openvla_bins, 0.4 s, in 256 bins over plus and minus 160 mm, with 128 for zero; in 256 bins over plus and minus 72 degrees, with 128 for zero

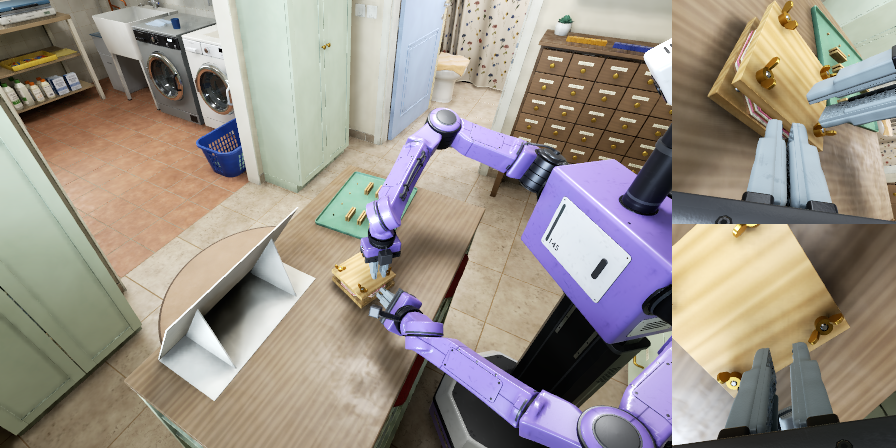R 116 132 1011, 1 74 67, 97 -18 18, 16. L 128 189 971, -28 -24 93, 51 -86 -7, 6. Base. Camera 868, -1 -74 -67

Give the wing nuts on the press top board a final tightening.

104 141 114 127 108 109 44 137 128 142 137 149 112 0 128 128 128
